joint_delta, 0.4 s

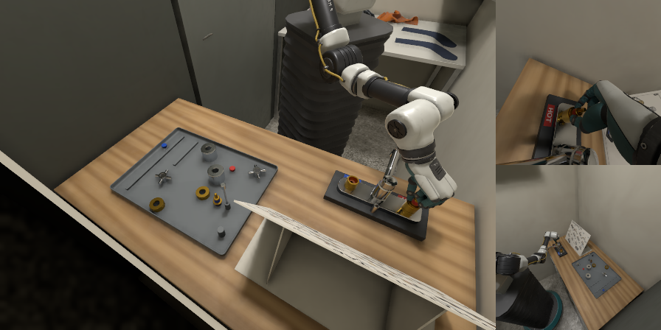R joints 39 -2 63 10 -66 -19, 641 -181 82, 2 0 -100, 95 31 2, 5, tips 16 33 124, 16 60 124, 7 45 63, -10 43 56, -22 42 51. Torso joints 448. Base. Camera 771 -666 589, -61 20 -76, 36 93 -4

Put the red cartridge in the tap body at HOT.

R500500506500484502495t500501500i500500501m500499501r500500500l500500500 B500500500
